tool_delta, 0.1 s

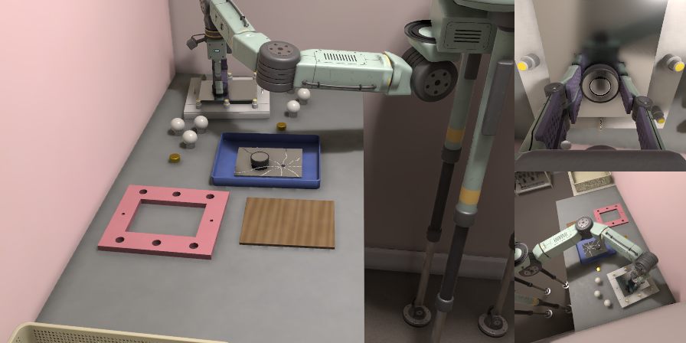R -122 801 1612, 1 100 0, -1 0 -100, 45. Base. Camera 860, -1 57 82, 100 2 0

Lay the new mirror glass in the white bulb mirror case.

R500500508500500500492 B500500500
